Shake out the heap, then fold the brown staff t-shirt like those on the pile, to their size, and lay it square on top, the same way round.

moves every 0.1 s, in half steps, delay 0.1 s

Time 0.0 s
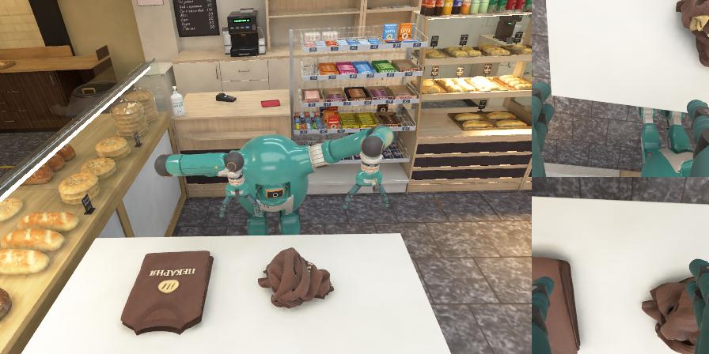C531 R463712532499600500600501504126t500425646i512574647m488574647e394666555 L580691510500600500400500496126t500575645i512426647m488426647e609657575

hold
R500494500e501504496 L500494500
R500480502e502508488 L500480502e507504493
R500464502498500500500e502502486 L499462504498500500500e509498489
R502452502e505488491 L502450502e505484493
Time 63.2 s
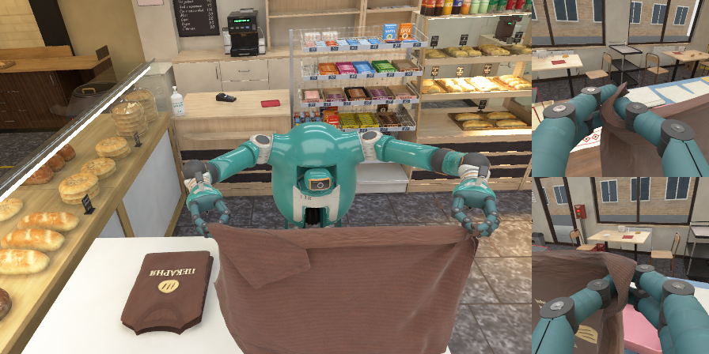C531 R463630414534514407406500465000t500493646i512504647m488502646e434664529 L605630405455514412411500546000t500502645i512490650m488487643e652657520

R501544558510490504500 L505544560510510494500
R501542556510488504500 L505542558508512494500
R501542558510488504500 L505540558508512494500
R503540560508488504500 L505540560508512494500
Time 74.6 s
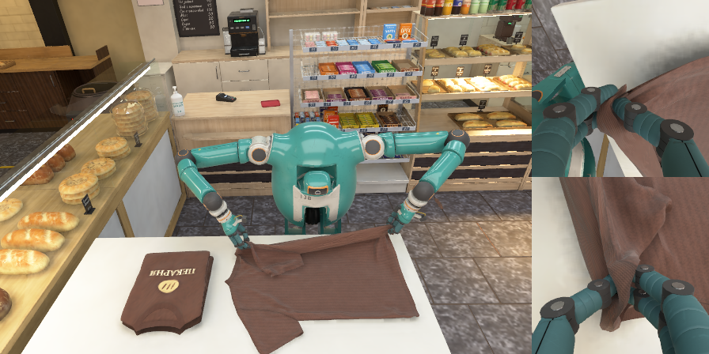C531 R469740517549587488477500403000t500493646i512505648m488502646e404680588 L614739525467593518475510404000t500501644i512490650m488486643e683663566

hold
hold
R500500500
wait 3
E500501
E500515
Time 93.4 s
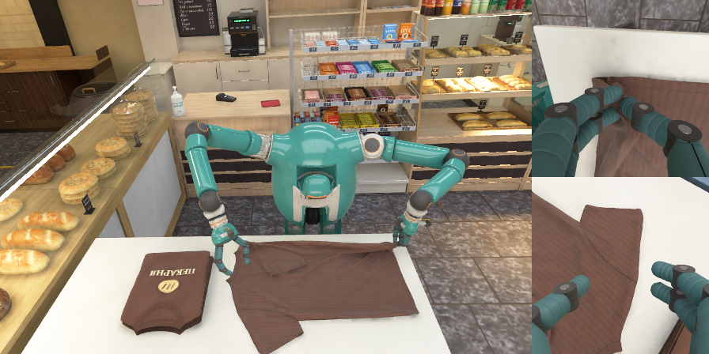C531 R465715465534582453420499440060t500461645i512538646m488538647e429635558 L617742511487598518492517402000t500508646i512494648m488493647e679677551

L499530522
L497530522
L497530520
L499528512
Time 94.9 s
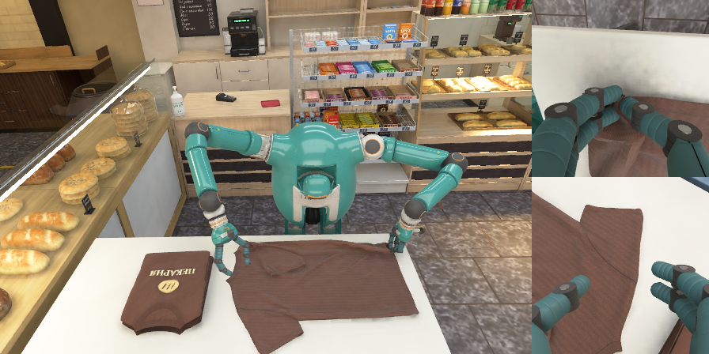C531 R465715465534582453420499440060t500461645i512538646m488538647e429635558 L617754515487598518492517402000t500508646i512494648m488493647e679682553

L500500496t500515500i500484499m500485500
Lt500517500i500483499m500484500
Lt500512500i500488500m500489500
Lt500504500i500495500
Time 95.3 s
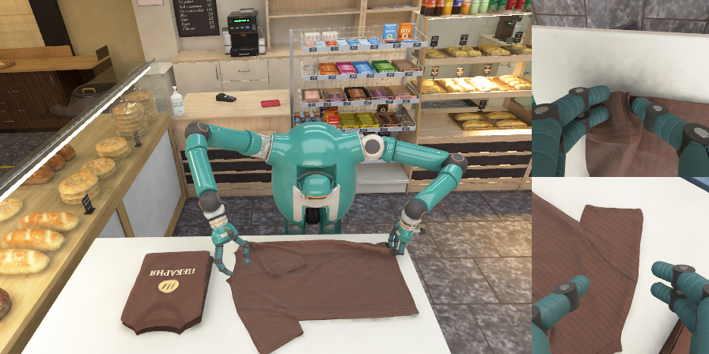C531 R465715465534582453420499440060t500461645i512538646m488538647e429635558 L617754515487598518492517402028t500524645i512478646m488478647e679682553

Lm500499500
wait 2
L506482498t500505500i500495500m500495500
L512466497
L512458497
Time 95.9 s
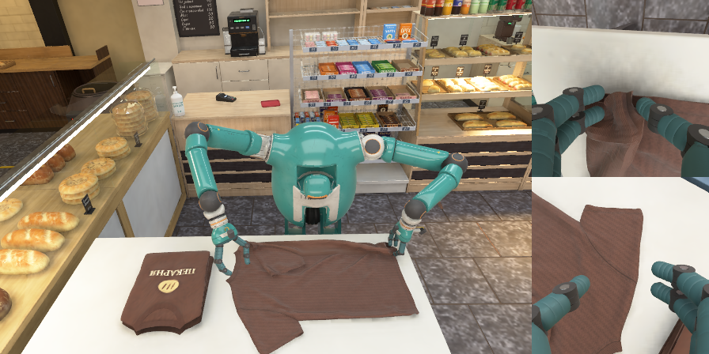C531 R465715465534582453420499440060t500461645i512538646m488538647e429635558 L617751514487598518493517402034t500526645i512475647m488475647e680680554

L512460495500502500500t500504500i500496500m500496500
L507466484496514500500t500511500i500489500m500489500
L500472470490526503500t500510500m500490500e495488488
L496476466488532503500
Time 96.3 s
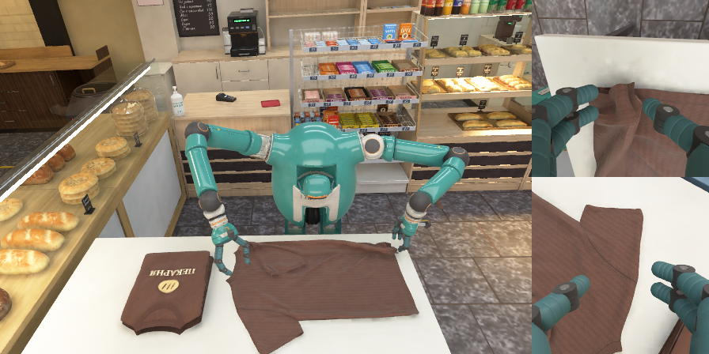C531 R465715465534582453420499440060t500461645i512538646m488538647e429635558 L619743512488598517486515402051t500535645i512467647m488467647e680676554

L496478466488534503500
L496478466488534503500
L498476466486534501500
L498476466486534501500
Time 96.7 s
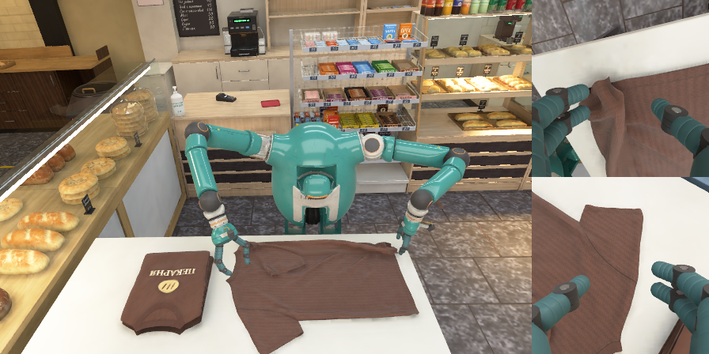C531 R465715465534582453420499440060t500461645i512538646m488538647e429635558 L619738504489599510461505408060t500539645i512462646m488462647e678676551

L496478466488534503500
L498478466488534503500
L498478466488534501500
L498476466488532501500
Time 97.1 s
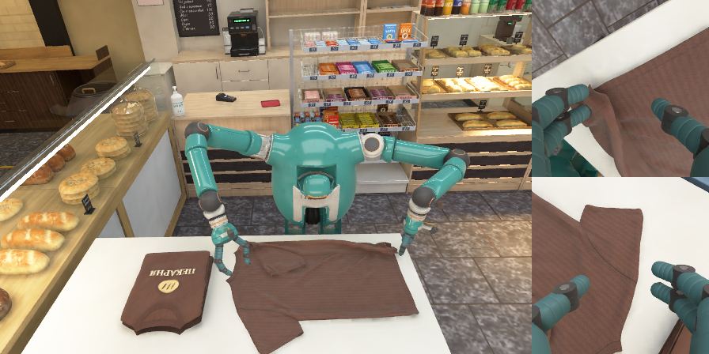C531 R465715465534582453420499440060t500461645i512538646m488538647e429635558 L618734497490599503439496421060t500539645i512462646m488462647e677676548

L498478466488532503500
L498478466486534503500
L498478466486534503500
L498476466488534503500
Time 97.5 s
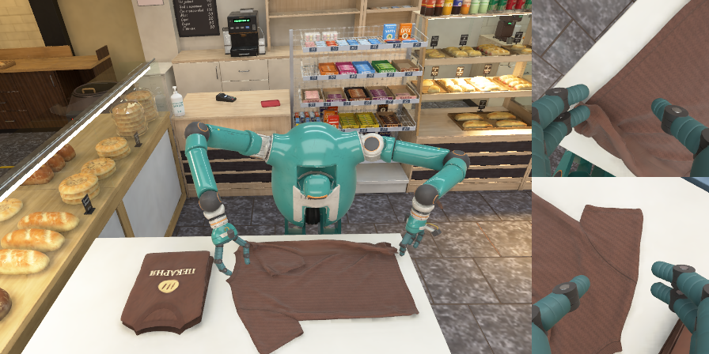C531 R465715465534582453420499440060t500461645i512538646m488538647e429635558 L618729489488599496421488440060t500539645i512462646m488462647e676675546

L498478468488530503500
L497488480492520500500
hold
L500500500
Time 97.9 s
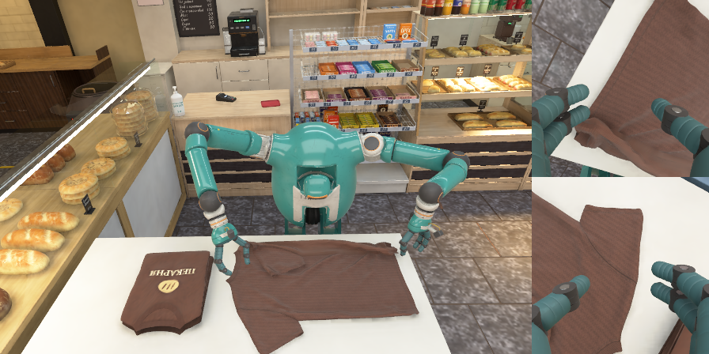C531 R465715465534582453420499440060t500461645i512538646m488538647e429635558 L617725484486599492411484457060t500539645i512462646m488462647e675676544

hold
hold
hold
L485512515504484498500t500492500i500508500m500508500
L472522530506470496500t500488500i500512500m500512500
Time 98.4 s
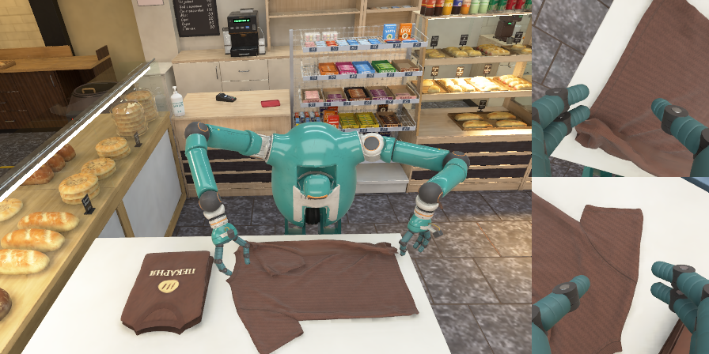C531 R465715465534582453420499440060t500461645i512538646m488538647e429635558 L616726485487599493414485452057t500538645i512463647m488463647e675676544

L464526536508466496500t500488500i500512500m500512500
L464526536508466496500t500488500i500512500m500512500
L464526536508466496500t500497500i500502500m500502500
L466524536508466496500t500488497i500509498m500509498
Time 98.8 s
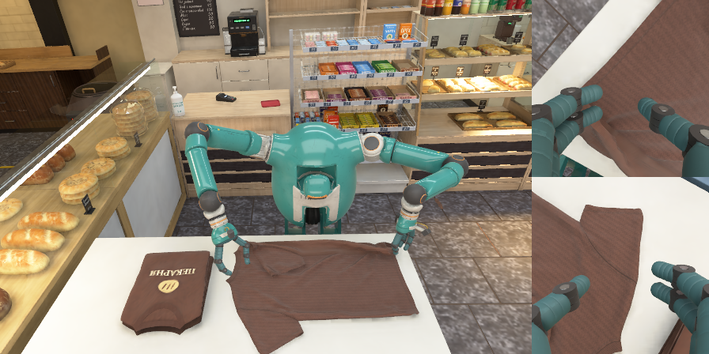C531 R465715465534582454420499440060t500461645i512538646m488538647e429635558 L608732493492600495428491431030t500524645i512477647m488477647e673679541

L466526536508464498500t500497500i500502500m500502500
L466526536508464496500t500490497i500509498m500509498
L464526536508466496500t500501502i500501501m500501501
L464526536508466496500t500494499i500505499m500505499
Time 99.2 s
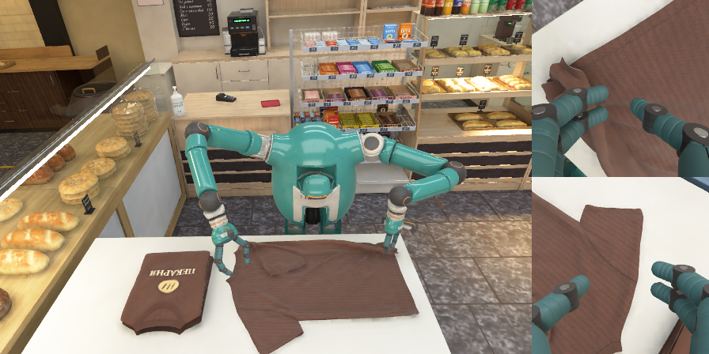C531 R465715465534582453420499440060t500461645i512538646m488538647e429635558 L601737501496600500448498415016t500516644i512483646m488483646e669684537

L466526536508464496500t500486495i500511497m500511497
L466526536510466495500t500503501i500499501m500499501
L466524534510466495500
L464526536508466496500e477522481
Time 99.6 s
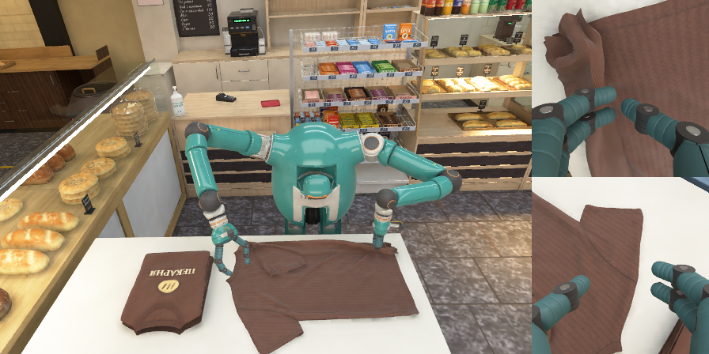C531 R465715465534582453420499440060t500461645i512538646m488538647e429635558 L594743509500600506472505404014t500515644i512484646m488485646e664690532

L466526536508466496500
L468524534508468496500
L479516521506478498500
hold
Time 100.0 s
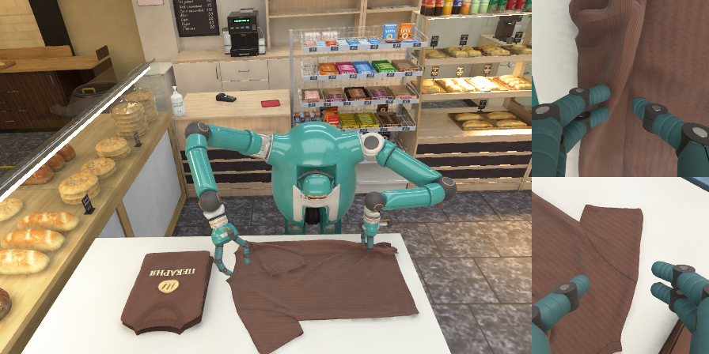C531 R465716465534582454420499440060t500461645i512538646m488538647e429635558 L588747516501599511494511401020t500519646i512482647m488482647e660695529

hold
L502500500
hold
hold
L478508501t500498499i500502499m500502499
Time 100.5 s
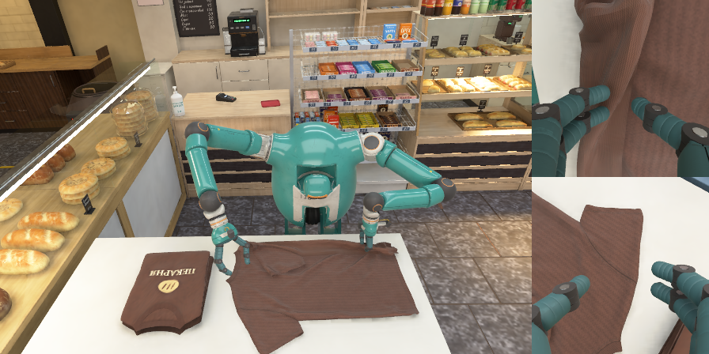C531 R465715465534582453420499440060t500461645i512538646m488538647e429635558 L588747516501599511494511401020t500519646i512482647m488482647e660695529

L454514501t500493497i500506498m500506498
L444516501t500497499i500502499m500503499
L448516501t500493498i500505499m500506499
L468518502t500489496i500509497m500509497
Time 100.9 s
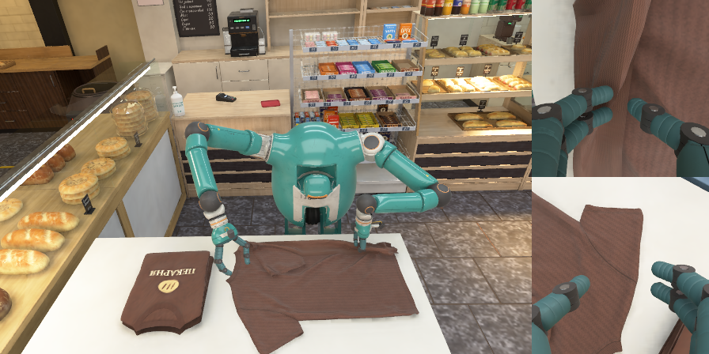C531 R465716465534582454420499440060t500461645i512538646m488538647e429635558 L579750516501599511494511401012t500515644i512485645m488486646e650700523

L490520501t500503502i500498501m500498501
L500520502
L500518502
L500512500m500497501
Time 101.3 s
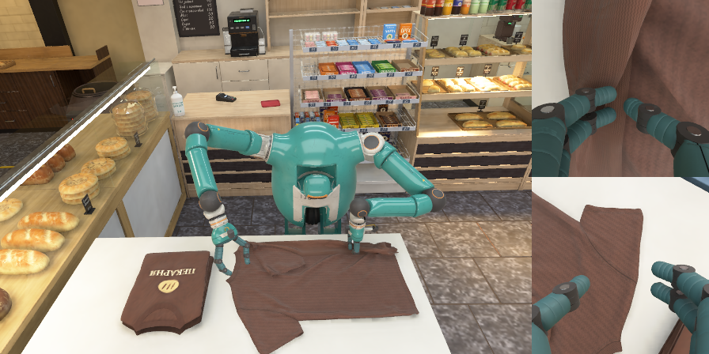C531 R465715465534582453420499440060t500461645i512538646m488538647e429635558 L576754516501599511494511401012t500515645i512486646m488486646e649702523

hold
hold
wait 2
L500500498t500495500i500504500m500505500
L500500496
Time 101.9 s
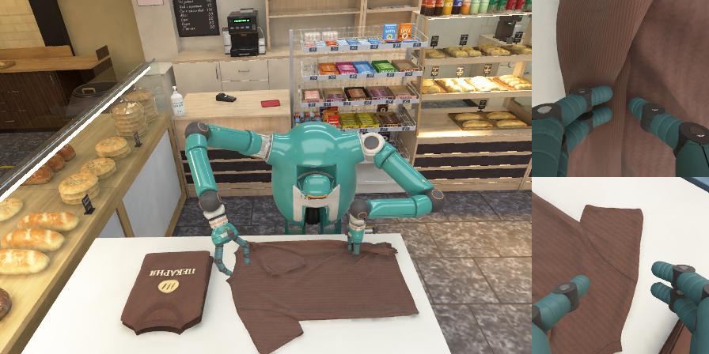C531 R465715465534582453420499440060t500461645i512538646m488538647e429635558 L576755516501599511494511401014t500516646i512485646m488485647e649703523

L500500494t500495500i500504500m500505500
Lt500495500i500504500m500505500
L500500496t500495500i500504500m500505500
L500500496t500495500i500504500m500505500
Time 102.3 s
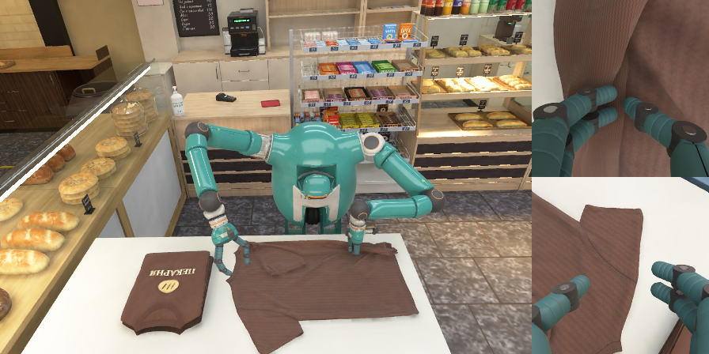C531 R465715465534582453420499440060t500461645i512538646m488538647e429635558 L576755515501599511494511401002t500509646i512490646m488491647e649703523

Lt500495500i500505500m500505500
L500500498t500495500i500505500m500505500
Lt500495500i500505500m500506500
Li500505500
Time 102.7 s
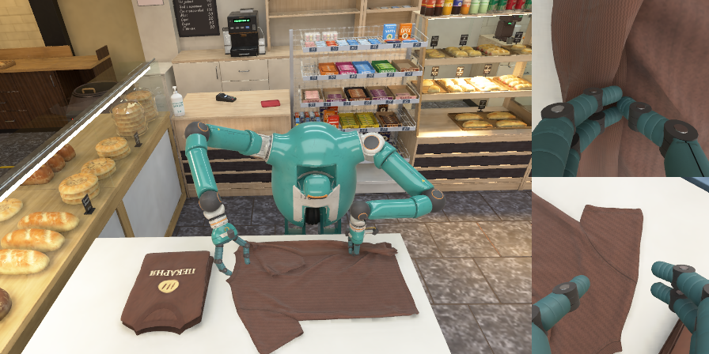C531 R465715465534582453420499440060t500461645i512538646m488538647e429635558 L576755515501599511494511401000t500505646i512494647m488496648e649703523

Li500505500
Lt500491496i500505498m500508497
Lt500480489i500513493m500516492
L500492498t500472482i500521488m500523487
L500482496t500472480i500522487m500524485
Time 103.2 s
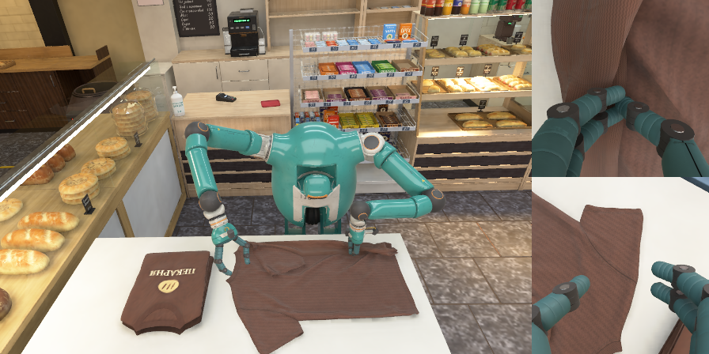C531 R465715465534582453420499440060t500461645i512538646m488538647e429635558 L576755515501599511494511401000t500502646i512497646m488498648e649702523

L500478496t500474482i500521488m500523486
L500480496
L500480496t500477484i500518489
L500480496t500507502i500496501m500494501
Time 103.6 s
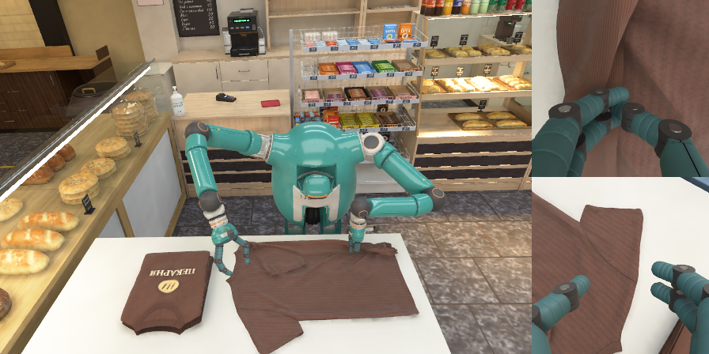C531 R465715465534582453420499440060t500461645i512538646m488538647e429635558 L576751514501599511494511401000t500498643i512500645m488502645e649700522

L500488496
hold
L500500500t500501500i500502499m500500499
Lt500498499i500504499m500502499
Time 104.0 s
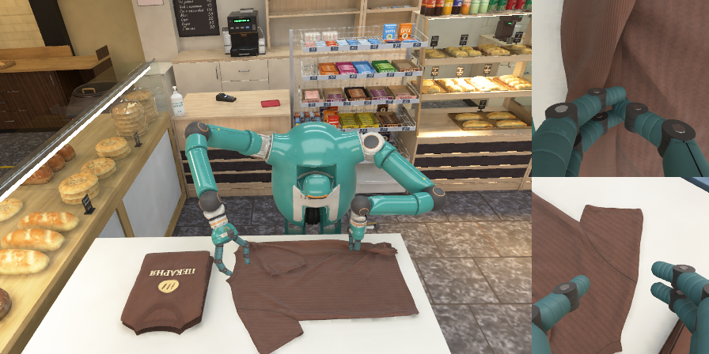C531 R465715465534582453420499440060t500461645i512538646m488538647e429635558 L576749513501599511494511401000t500501643i512497646m488499645e649699521

Lt500500499i500502499m500500499
Lt500504501i500499500m500497501
Lt500505501
Lt500503501
hold
L500502502498500500500t500504501i500498501m500496501
L500504504t500511502i500491502m500489502
L498506508496500500500t500519502i500484502m500481502
L498506508494500500500t500522502i500482501m500479502
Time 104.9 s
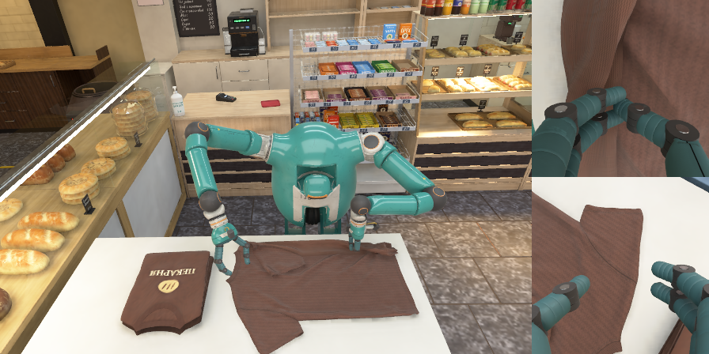C531 R465715465534582453420499440060t500461645i512538646m488538647e429635558 L576749514501600510494510401000t500506643i512493646m488494646e649700522

L498506508t500513501i500488500m500487501
L498506508496500500500t500505500i500494500m500494500
L498506508496500500500i500498500m500499500
L499506510496500500500t500499500
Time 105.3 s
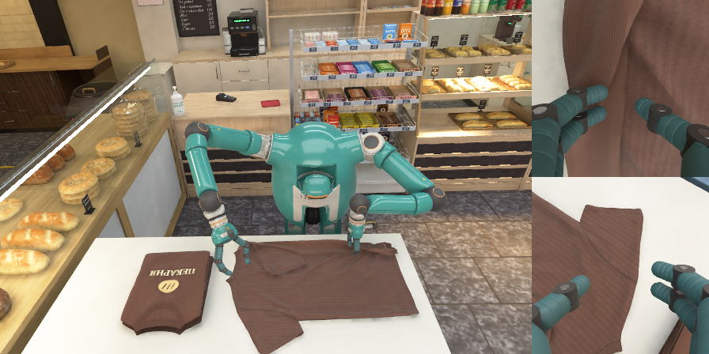C531 R465715465534582453420499440060t500461645i512538646m488538647e429635558 L575751516501600506494506400027t500523645i512479647m488478647e649701522

L498508508496500500500i500501500m500501500
L500512504
L500514502m500501500
L500514500t500499501
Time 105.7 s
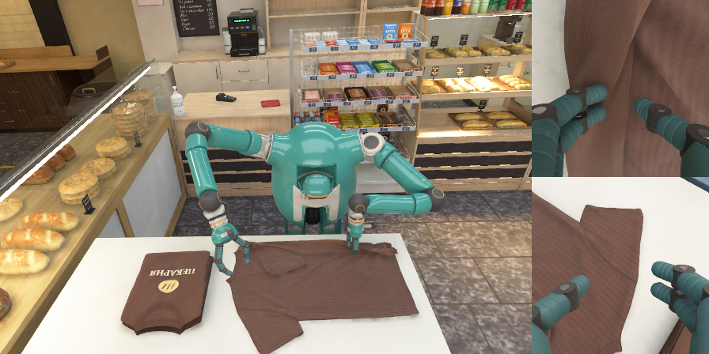C531 R465715465534582453420499440060t500461645i512538646m488538647e429635558 L575753517501600504494504400026t500522645i512480647m488479647e649702523

L500514500
L500516502i500501500m500501500
L500514502t500499500
hold
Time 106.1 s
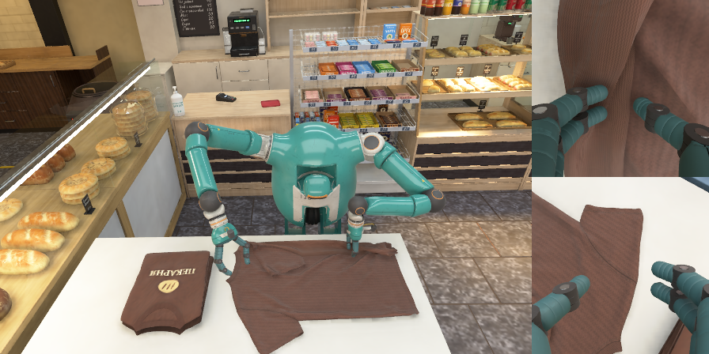C531 R465715465534582453420499440060t500461645i512538646m488538647e429635558 L575756517501600504494504400024t500521646i512480647m488480647e649703524

hold
hold
L502504496t500495500i500505500m500505500
L502502494
L500502492t500495500i500505500m500505500
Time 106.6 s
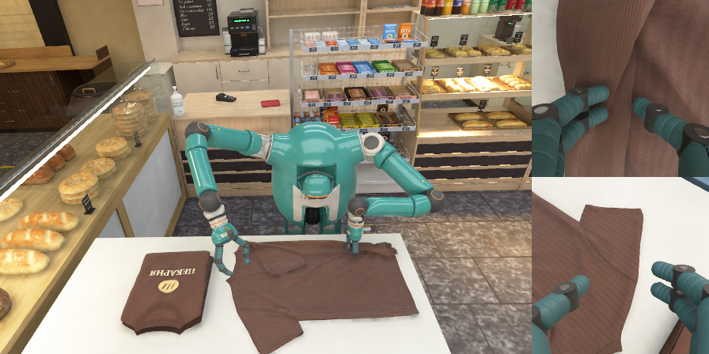C531 R465716465534582454420499440060t500461645i512538646m488538647e429635558 L575756517500600504494504400019t500518646i512483647m488482647e649703524

Lt500495500i500505500m500505500
L500502494t500495500i500505500m500505500
L500502492t500494500i500505500m500505500
Lt500494500i500505500m500505500
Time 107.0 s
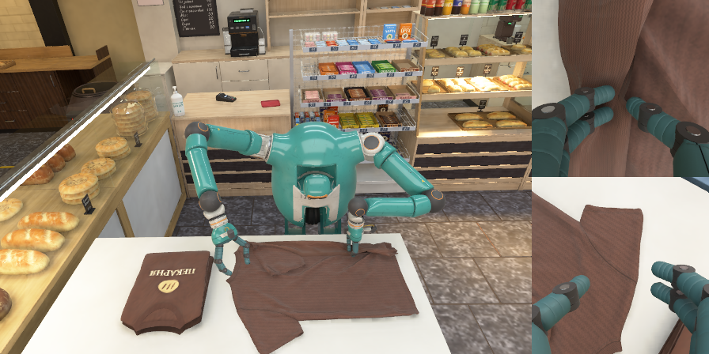C531 R465715465534582453420499440060t500461645i512538646m488538647e429635558 L575756516501600504494504400009t500513646i512488647m488487647e649703524

L500504494t500494500i500506500m500506500
Lt500493499i500506499m500506499
Lt500493499i500506499m500506499
L502504498t500493499i500506499m500506499
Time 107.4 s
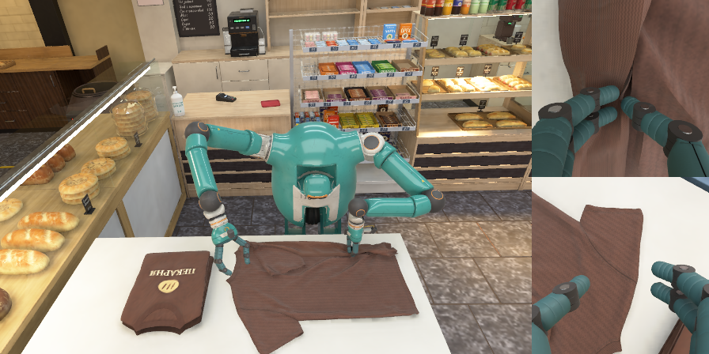C531 R465715465534582453420499440060t500461645i512538646m488538647e429635558 L575756515500600504494504400000t500508646i512492647m488491647e649703523

Lt500498499i500506499m500501499
Li500507499
Lt500491496i500507497m500506498
Lt500480490i500514493m500514494
Lt500472483i500521488m500521490
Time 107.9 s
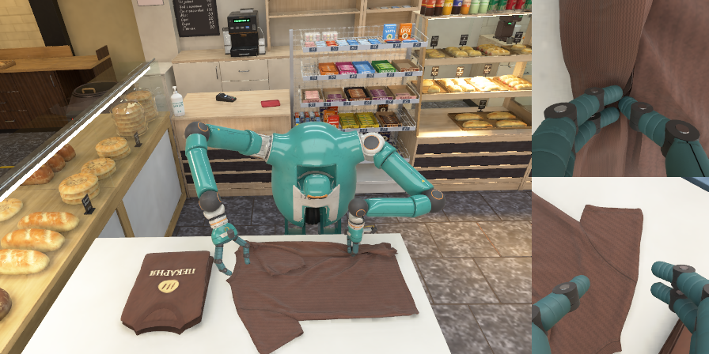C531 R465715465534582453420499440060t500461645i512538646m488538647e429635558 L575756515500600504494504400000t500502645i512495647m488495645e649703523

Lt500475483i500521488m500519490
Lt500479485i500517490
L500496498
L500488496
L500480496t500480486
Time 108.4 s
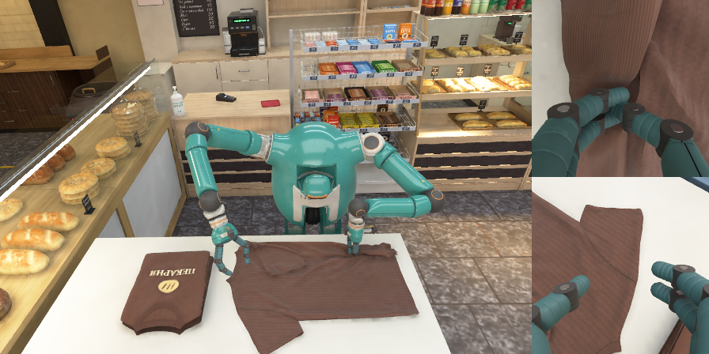C531 R465715465534582453420499440060t500461645i512538646m488538647e429635558 L575755515500600504494504400000t500498642i512500644m488497645e649703523

L500476496
L500476496
L500478494
L500482496
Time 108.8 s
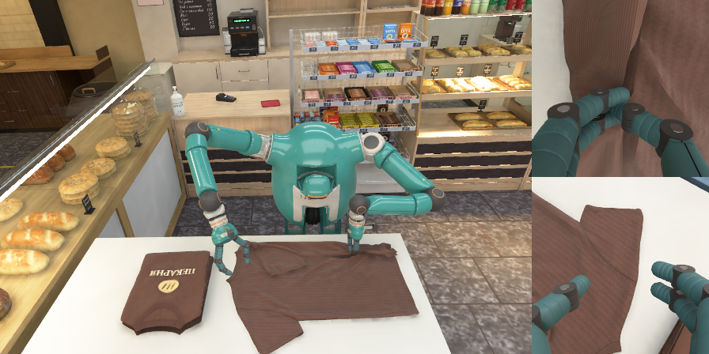C531 R465715465534582453420499440060t500461645i512538646m488538647e429635558 L575750514501600504494504400000t500498642i512500644m488497645e649700522

L500490498
hold
hold
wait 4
L502488496
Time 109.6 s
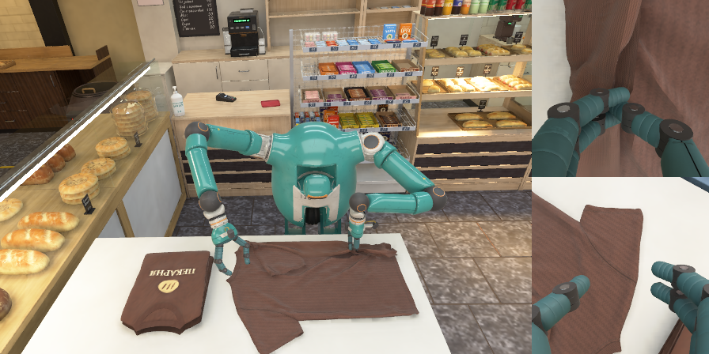C531 R465715465534582453420499440060t500461645i512538646m488538647e429635558 L575749513501600504494504400000t500498642i512500644m488497645e649699522

L504476492
L505472490
L506474492
L502484494
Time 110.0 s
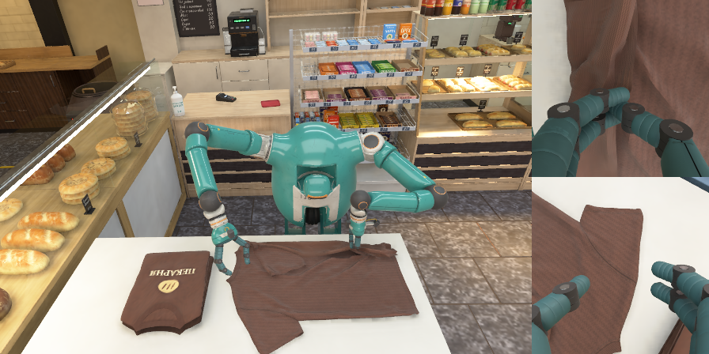C531 R465715465534582453420499440060t500461645i512538646m488538647e429635558 L576744512501600504494504400000t500498642i512500644m488497645e649696521

L500494498
L500500500
Lt500489493i500509496m500511495
hold
Lt500489493m500511495
Lt500490493i500509495m500510495
Lt500494496i500505497m500506497
Lt500497497i500502498m500504498
Lt500500499i500499500m500501499
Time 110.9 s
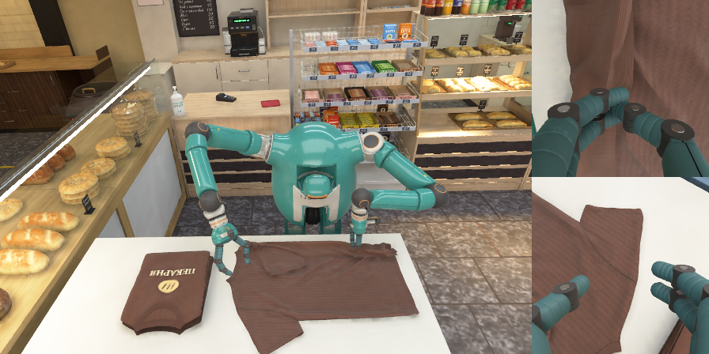C531 R465715465534582453420499440060t500461645i512538646m488538647e429635558 L576742511501600504494504400000t500500642i512499644m488496645e649695521

Lt500504501i500496502m500498501
L500502498502500500500t500506501i500494502m500496501
L502504496508500502500t500514503i500487503m500489502
L504506494512500501500t500523503i500480503m500481502
L504506492514500499500t500525502i500481502m500481501
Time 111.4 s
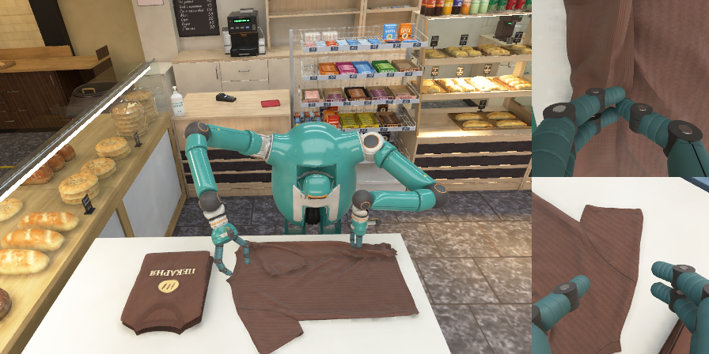C531 R465715465534582453420499440060t500461645i512538646m488538647e429635558 L576743511500600509494509401008t500513645i512488647m488486647e649696521

L502506492514500499500t500516500i500484500
L502506494514500499500t500507500e496490492
L504506494514500499500t500501500i500495500m500498500
L506506492514500499500i500499500e498484492
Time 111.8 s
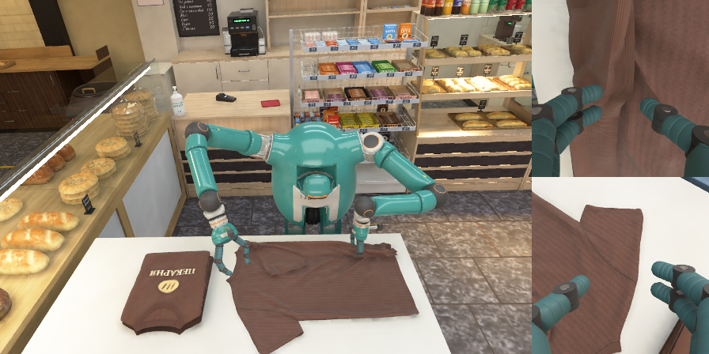C531 R465716465534582454420499440060t500461645i512538646m488538647e429635558 L577744509501598520494520402037t500528645i512474647m488474647e648695519

L504506494510500499500e496486494
L502508498t500499500
L500510502m500501499
L500512504t500499500i500501499
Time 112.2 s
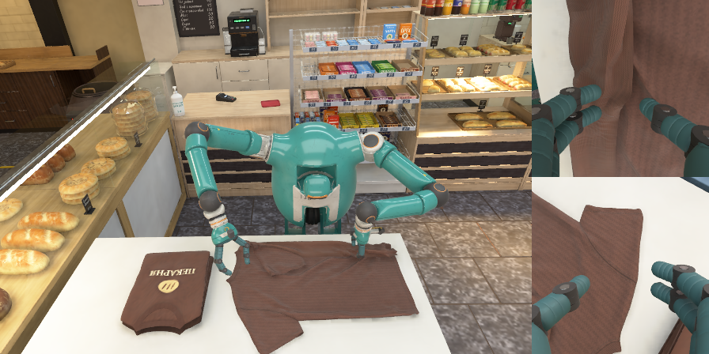C531 R465715465534582453420499440060t500461645i512538646m488538647e429635558 L578746509501597524494524403036t500527645i512474647m488474647e648694519

L500514502
L500518502
L500522504
L500522504
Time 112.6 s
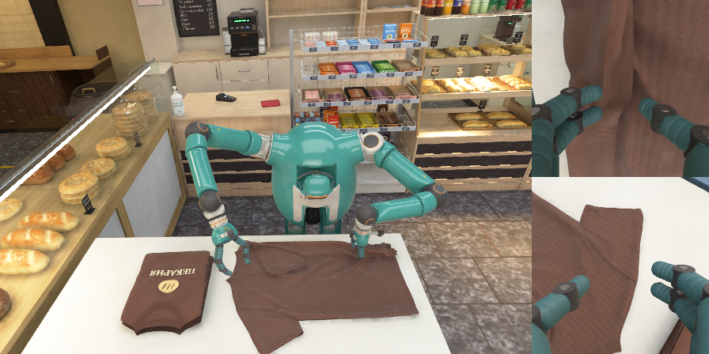C531 R465715465534582453420499440060t500461645i512538646m488538647e429635558 L578750510501597524494524403034t500527645i512475646m488475646e648696520

L500522504
L500522502
L500518502
Lt500496499i500503499m500503499
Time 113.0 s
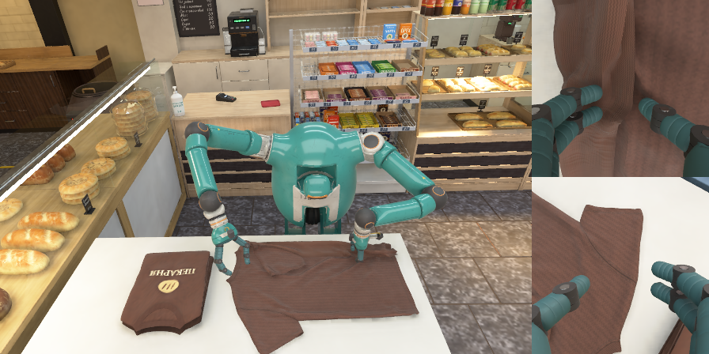C531 R465715465534582453420499440060t500461645i512538646m488538647e429635558 L577754510501597524494524403034t500527645i512475646m488475646e648698521

Lt500492498i500506499m500506499
Lt500491498i500507499m500507499
Lt500494499
Lt500498500
